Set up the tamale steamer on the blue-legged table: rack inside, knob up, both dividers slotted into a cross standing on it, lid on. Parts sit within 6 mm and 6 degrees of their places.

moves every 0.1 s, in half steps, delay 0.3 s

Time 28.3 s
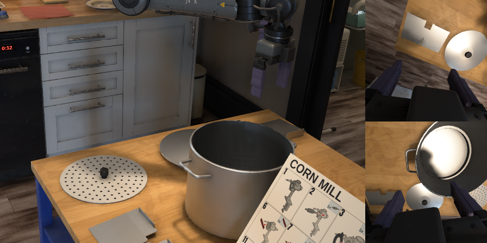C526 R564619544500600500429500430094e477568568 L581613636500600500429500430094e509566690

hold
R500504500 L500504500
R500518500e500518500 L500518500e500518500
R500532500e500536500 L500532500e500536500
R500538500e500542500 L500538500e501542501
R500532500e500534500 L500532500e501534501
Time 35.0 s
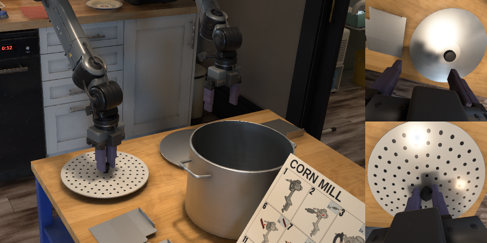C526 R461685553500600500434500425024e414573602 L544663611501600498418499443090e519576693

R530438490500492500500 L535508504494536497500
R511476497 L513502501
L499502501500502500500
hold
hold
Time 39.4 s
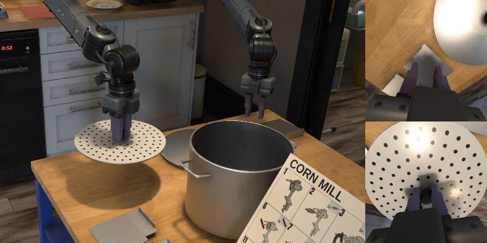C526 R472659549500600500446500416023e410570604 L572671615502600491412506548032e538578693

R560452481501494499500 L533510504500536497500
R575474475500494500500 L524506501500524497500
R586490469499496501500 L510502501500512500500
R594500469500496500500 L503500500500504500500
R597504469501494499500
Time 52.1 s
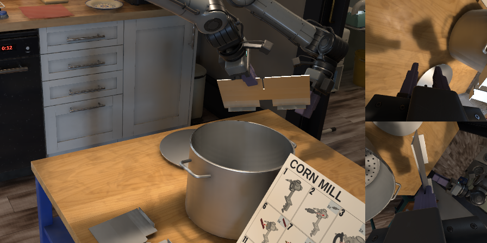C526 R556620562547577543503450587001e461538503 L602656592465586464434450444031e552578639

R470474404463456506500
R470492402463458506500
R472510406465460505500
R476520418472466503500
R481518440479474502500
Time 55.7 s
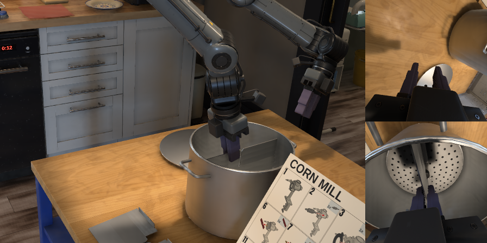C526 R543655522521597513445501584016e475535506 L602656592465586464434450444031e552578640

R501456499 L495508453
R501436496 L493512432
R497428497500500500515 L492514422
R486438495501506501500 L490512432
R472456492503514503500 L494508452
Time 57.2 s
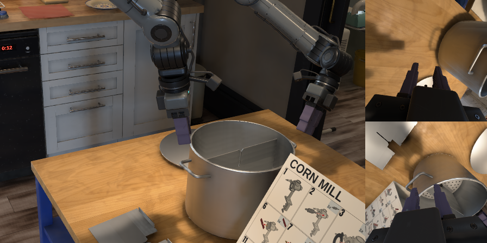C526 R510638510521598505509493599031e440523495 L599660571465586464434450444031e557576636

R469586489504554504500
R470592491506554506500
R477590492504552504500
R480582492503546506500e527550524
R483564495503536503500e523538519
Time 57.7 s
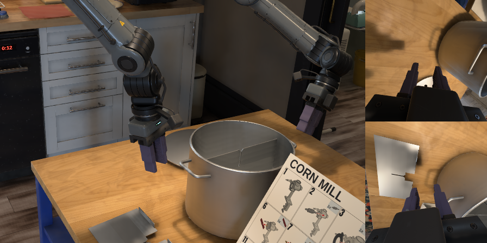C526 R496657505517599500558490581031e433531499 L599660571465586464434450444031e557576636

R490542496501526501500
R490522499
R500506500500504500500
L500500500
hold
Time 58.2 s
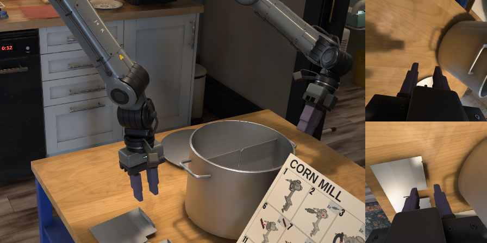C526 R491675504513599498583490555031e438543505 L599660571465586464434450444031e557575636

R500504500
R500522500
R503544500499498501500
R507558501
R508562500
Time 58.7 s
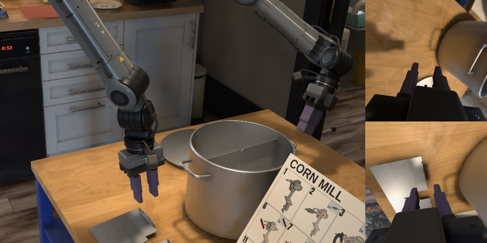C526 R492676503514599498583490554031e439544506 L599660571465586464434450444031e557575636

R506550497
R504534499
R501518499
hold
hold
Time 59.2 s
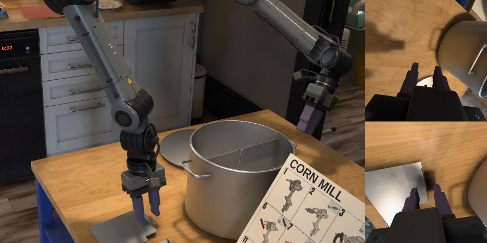C526 R493691503513599497583491555031e448555513 L599660571465586464434450443031e557575636

hold
R500500500500502500469
hold
hold
hold
hold
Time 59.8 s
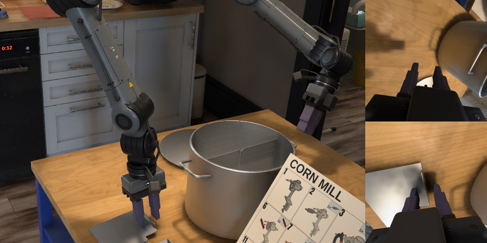C526 R493692503513599497583491554031e449556515 L599660571465586464434450444031e557575636

hold
R500500500
hold
R500496500 L499500499
R500476500 L490494493496510496500
R501452499501502501500 L481488485490520490500
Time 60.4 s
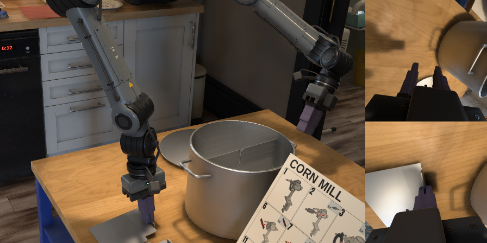C526 R493692503513599497583491554001e449556515 L599660571465586464434450444031e557575636

R497442494506512503500 L471482475484532485500
R496446499513526507500 L464478471480540481500
R493458502520538511500 L461476471478544479500
R496468501524546512500 L460474470476546479500
R497472500526550511500 L460472467476548479500
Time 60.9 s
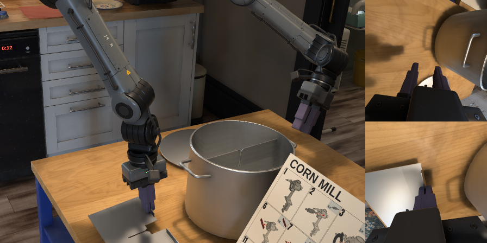C526 R493682503511599500587490548001e444550510 L595657567466586462421452462031e554576636

R496474501526550511500 L458474468477548478500
R494474503526550514500 L458474468477546478500
R497472503526550514500 L457474470476546479500
R499472501527550512500 L460474470476546479500
R497472500527550512500 L460474470476546479500
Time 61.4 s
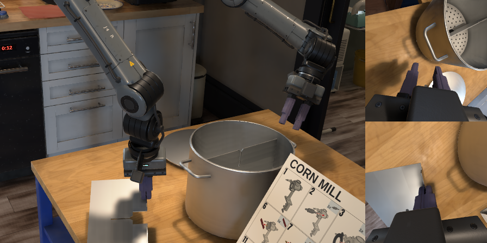C526 R491673504505598520600495502001e444548508 L583650558467585459406469511031e549578638

R499472501526550514500 L458474468476548479500
R499472501526550514500 L458474468477548478500
R500470500526550511500 L458474468477546478500e494500497
R501470499524550512500 L457474470476546479500e494500494
R501472499526550514500 L456474468476546479500
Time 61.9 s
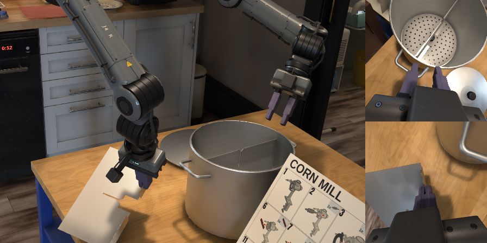C526 R491665504509590542588512455001e446548508 L572642550465582455418496557031e548579639

R504470499527550512500 L458474468477546478500
R504470499527550512500 L457474470477546478500
R503472497527550512500 L457472470476546479500
R504472499527548512500 L460474470476546479500
R506470497524548512500 L460474470477546478500
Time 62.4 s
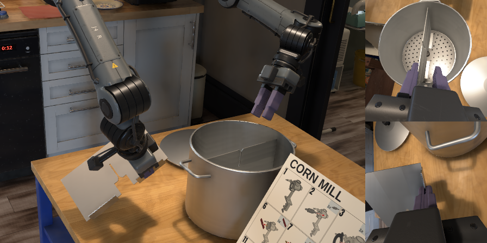C526 R492657504523580556555537425001e446549509 L560635541462580453453527584031e548578638

R506470494526550514500 L457474470477546478500e507492479
R506470494527550512500 L456474471477548478500e507490476
R514472494526550511500e448502511 L457474470477548478500
R515476495527550512500 L460474470477546478500
R518478495527550512500 L458474471478546479500
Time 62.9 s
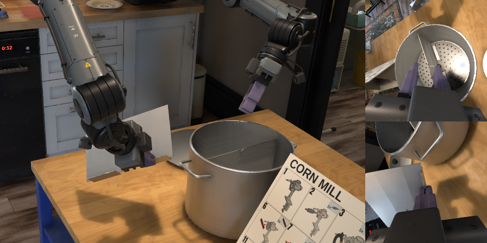C526 R493649503543569559510561421001e439550510 L548628532458578454501551586031e550577635

R521484495527552512500 L458474471477546481500
R523494497527552512500 L457474470476546479500
R524504498526550511500 L457474472477546478500
R525508500526548511500 L460476472478544479500
R524510498524544509500 L464478474480540481500e502482469
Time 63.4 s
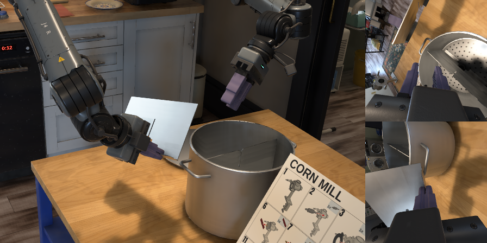C526 R498644502562561549467577445001e425553515 L536621524454577457548563561031e554573628

R518508498519534507500 L474482481484532485500e498486476
R511506500513524504500 L481488488490522490500
R506502500507514501500 L491494492494510494500
L497498497
R500500500 L500500500
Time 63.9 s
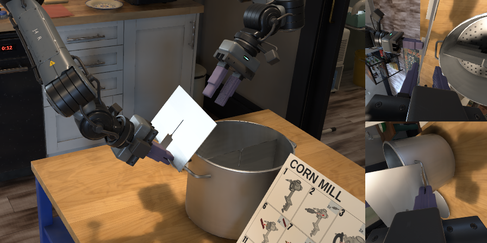C526 R504646501573559534444581480001e418560525 L527615518452578460575560527031e555568620

hold
L499502499499500501500
L496512493500502503500
L491524489500504503500
L486528483499502501500
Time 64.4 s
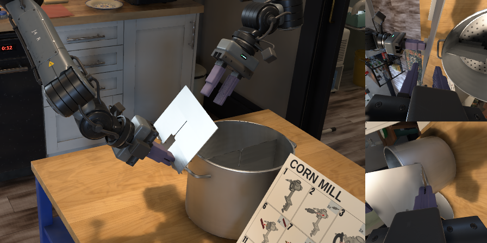C526 R505646501574559532443581483001e417561527 L526614517452578460577559524031e556567619

L481530485
L481528485
L487524487
L493512493
hold
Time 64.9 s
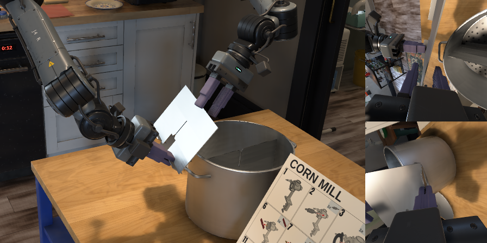C526 R505647501574559532443581483001e417561527 L522621513450577460576560522031e554566616

L500500500
L500500500500500500469
L500500500
hold
hold
hold
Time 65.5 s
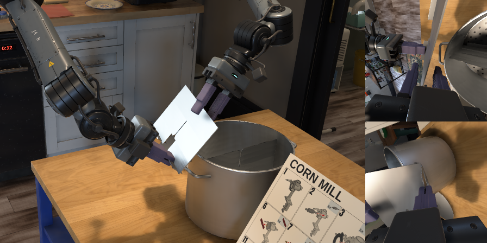C526 R505647501574559532443581483001e417561527 L521624512450577460576560522031e553565615

hold
hold
hold
R500500500501500501530
hold
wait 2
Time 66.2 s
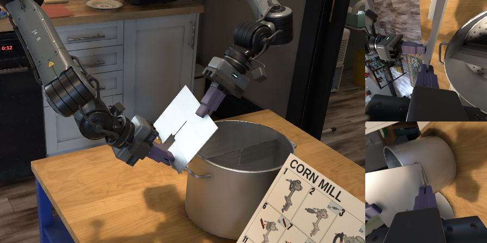C526 R505647501574559532443581483001e417561527 L521624512450577460577560522001e553565614

hold
hold
hold
hold
R491492497
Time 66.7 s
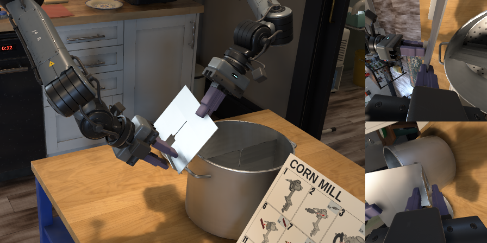C526 R505646501574559532443580483031e417561527 L521624512451577460577560522001e553565614

R474478489
R464468491499500501531
R466464503499504504500
R482472527500508508500 L506492500501498496500
R507482551502510513500 L517478497507494487500
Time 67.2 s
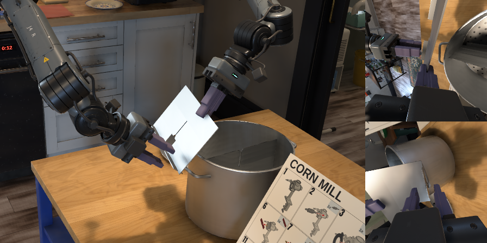C526 R501643500574559532443580483031e415559527 L521624512451577460577560522001e553565615

R525488572502514518500 L534462494511488477500
R534492586500516523500 L549450495514484469500
R534496594500518523500 L564454503518482464500
R536498598500520523500 L578462509519482460500e505476472
R536502598500520523500 L584476514519482460500
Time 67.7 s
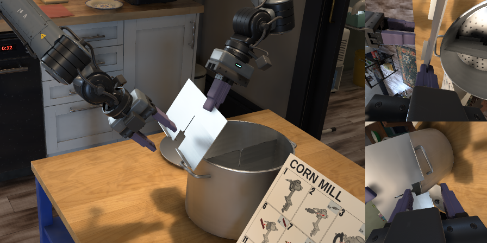C526 R501637512568569525431572490062e402557535 L526618511464585462582548531001e554564613

R534504600500518523500 L584492520516482463500
R534504600500518523500 L574500521514484469500
R536504598499518524500 L557504519512488476500
R533506598499518524500e540538547 L534504511508492486500
R534510597499520524500 L513502504504498493500
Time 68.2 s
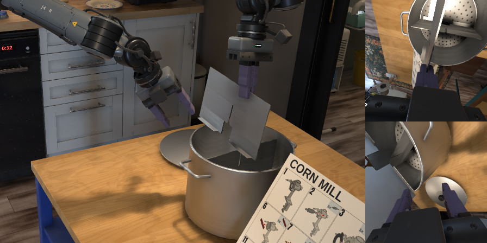C526 R511637540555582514417555504062e400564549 L547611515503597474586511550001e557558608

R531524594500520525500 L501500501501500499500
R530542590500520525500e556532537
R525558583500520525500e560526513
R522570575500518525500e567522503
R521576570499518524500 L500500500
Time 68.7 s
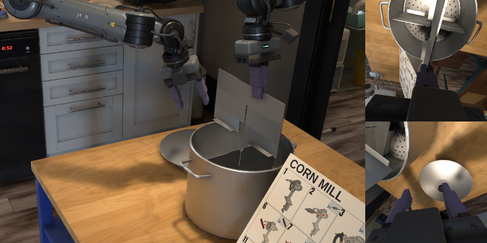C526 R520642567536593506408534521062e412575563 L553612517513597480584500555001e558557606

R521578568500518523500
R520576566500518523500
R518572565499518521500
R516560555500514517500
R512544539502510513500
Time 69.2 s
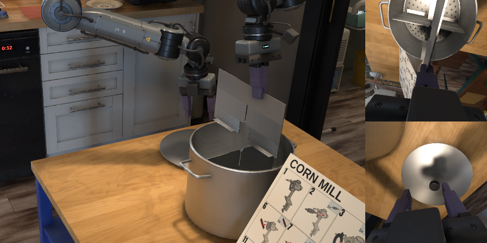C526 R526662587513599501408512538062e432581567 L553612517513597480584500554001e558557606

R506526523500506508500
R502510510
hold
hold
hold
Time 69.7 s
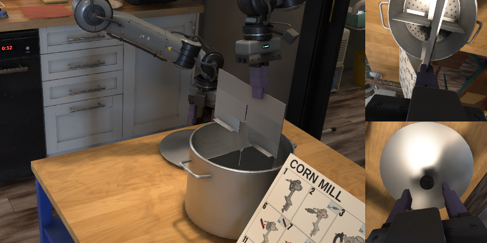C526 R529675599500600500412500547062e449583576 L554612517513597480584500554001e558557606

R500520500500502500500 L501514501503500500500
R500540500 L501530501
R500548500e525500500 L501536501
R501546501e528498500 L500540500
R500540500 L499546499
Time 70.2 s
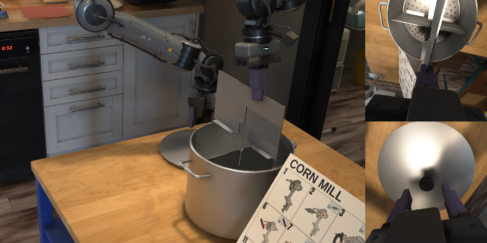C526 R529678599500600500412500547062e450583577 L553614517513597481584500554001e559556606

R500530500 L500552500
R500516500 L501546501
L500536500
L497532500
L499534501
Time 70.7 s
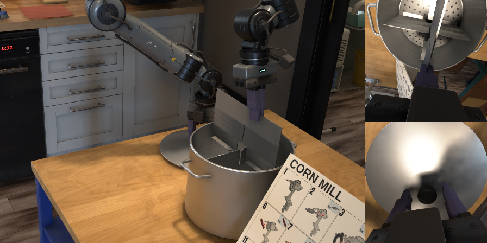C526 R529689599500600500412500547062e457583578 L554627517513597481584500555001e561557608

L500542500
L500550500
L500554500
L500554500
L500550500
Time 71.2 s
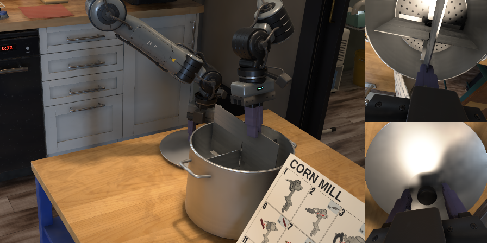C526 R529689599500600500412500547062e458582578 L554638517513597481584500554001e561557607

L497544500
L500536500
L500526500
L500512500
hold
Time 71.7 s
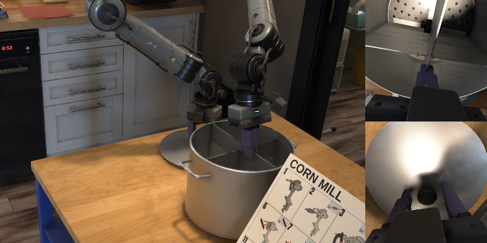C526 R529689599500600500412500547062e458582578 L553652517513597481584500554001e555555604

hold
R500500500500500500460 L500500500500500500515
R500500500500500500460
R500500500500500500460
hold
R500500500500500500460
R500500500500500500464
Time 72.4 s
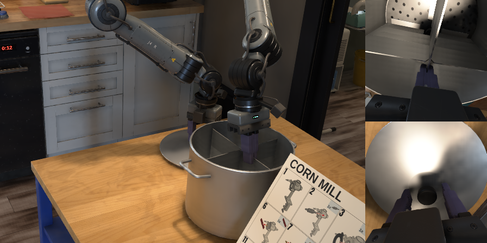C526 R529689599500600500412500547062e458582578 L554655517513597480584500554001e552554602

R500496500 L500496500
R500474500 L500478500
R501448499 L500456500
R503422494 L501436501
R504404490 L503428503500500500540e530510524
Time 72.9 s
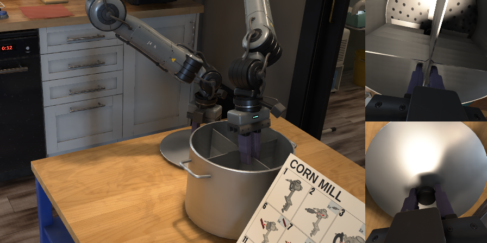C526 R529689599500600500412500547035e457583578 L553655517513597480584500554016e553554602

R504396487 L516438512500500500540e527514526
R503392486 L527456526501500501540
R504392487 L542480543501500501540
R505392486 L553498554500500500540
R505398486 L565506568501500499540
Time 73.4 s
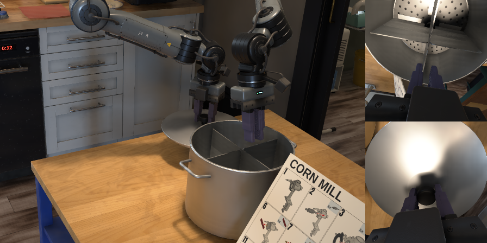C526 R530667597500600500412500548035e446583576 L555638518513597480584500554016e562558609

R505408483 L571508574503500500533
R511426466 L575508575501500501500
R516448443e510500518 L573508574e539514574
R521474423 L569506570
R523494411 L562506565
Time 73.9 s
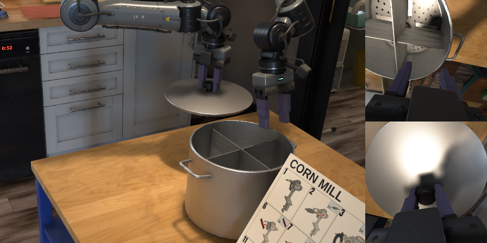C526 R531638593500600500412500547035e441583576 L570636534513597481584500554056e573563625

R527502401 L550504549
R528502396 L535504533
R526502392 L517502517
R526502392
R528502393
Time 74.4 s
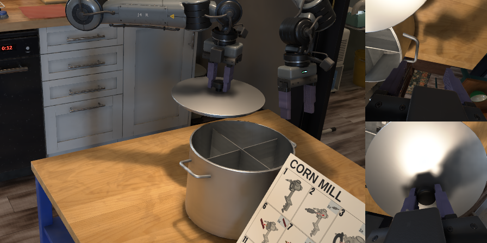C526 R536632571500600501412500547035e447583579 L588638552513597481584500554075e583564642

R528502393
R527502401
R524502409
R520500428
R513500449
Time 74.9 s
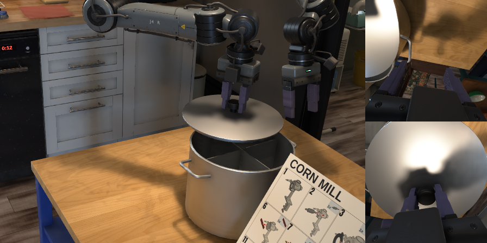C526 R544633542500600501412500547035e460582574 L590638555513597481584500554075e584564645

R505500474
hold
hold
hold
R500512500 L500500500
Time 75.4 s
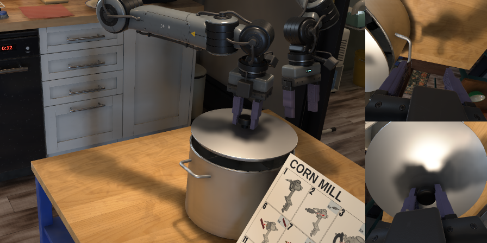C526 R549633525500600501412500547035e468580566 L590638554513597481584500554075e584564644

R500526500
R499526501
R501520501
R500518500
R500516500
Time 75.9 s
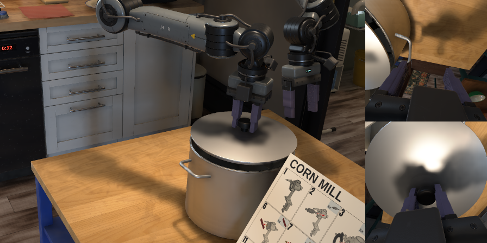C526 R548637525500600500412500547035e468580566 L590638555513597481584500554075e584564644

R500510500
hold
hold
R500502500500500500517
hold
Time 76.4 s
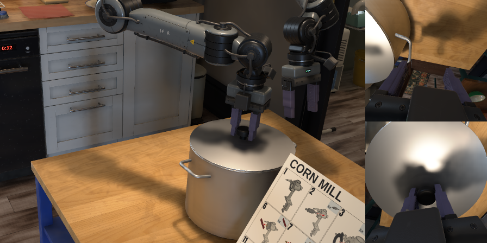C526 R548641525500600500412500547035e468580565 L590638555513597481584500554075e584564644

hold
hold
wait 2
R500496500
R500480500
R499462501500500500523
